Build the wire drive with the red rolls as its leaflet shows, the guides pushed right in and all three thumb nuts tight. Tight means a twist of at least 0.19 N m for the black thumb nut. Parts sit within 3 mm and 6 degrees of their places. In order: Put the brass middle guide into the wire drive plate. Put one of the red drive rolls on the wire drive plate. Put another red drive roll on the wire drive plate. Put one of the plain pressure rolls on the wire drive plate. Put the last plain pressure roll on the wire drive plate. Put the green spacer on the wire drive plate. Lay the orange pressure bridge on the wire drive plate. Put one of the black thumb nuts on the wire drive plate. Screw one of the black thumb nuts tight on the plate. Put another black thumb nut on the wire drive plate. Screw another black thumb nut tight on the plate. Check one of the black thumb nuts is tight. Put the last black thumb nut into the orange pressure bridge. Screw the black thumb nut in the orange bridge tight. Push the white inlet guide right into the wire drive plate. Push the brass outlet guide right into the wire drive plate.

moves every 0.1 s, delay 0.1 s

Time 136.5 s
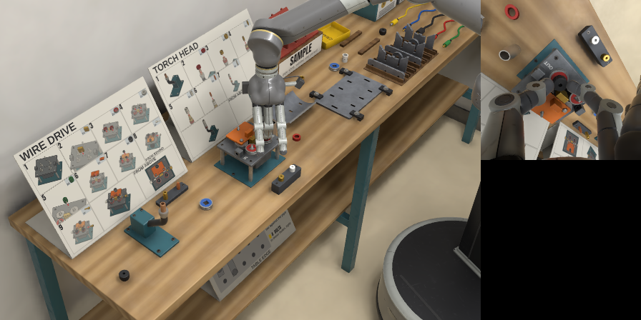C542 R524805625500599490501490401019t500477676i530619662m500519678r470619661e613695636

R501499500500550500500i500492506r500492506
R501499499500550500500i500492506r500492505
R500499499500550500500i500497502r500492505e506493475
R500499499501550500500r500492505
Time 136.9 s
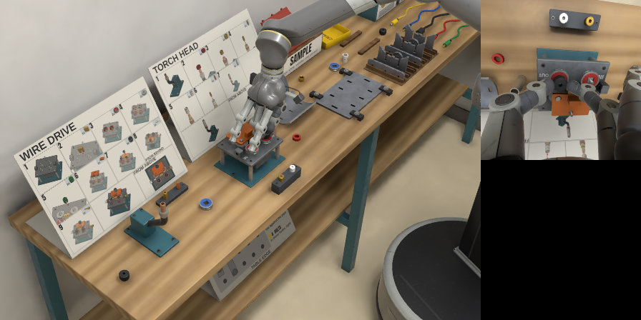C542 R524805626493599492431490428019t500477676i530607671m500519678r470610668e616691629

R500500499501549500500m500487495r500492504
R500500499500550501500i500499501r500492504
R500499499500550501500i500497501r500493504
R500499499500550500500
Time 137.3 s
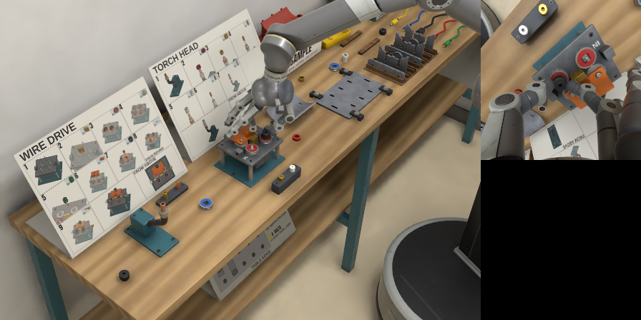C542 R524805626489599499401489497019t500477676i530608670m500519678r470600673e618690617

R499500499500550499500i500498501r500495503
R499500499501550500500i500495503
R499500499501550500500i500493503
R499500500500550500500i500496502
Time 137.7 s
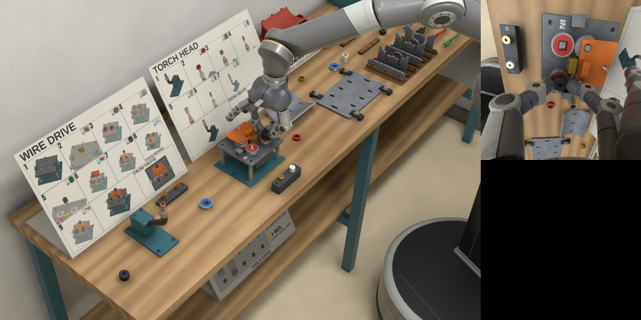C542 R524805625492599507427490568019t500477676i530603673m500519678r470595676e618694606

R499500500500550500500i500497501
R499500500500550500500i500496502
R499500500500550500500
R499500500500550500500
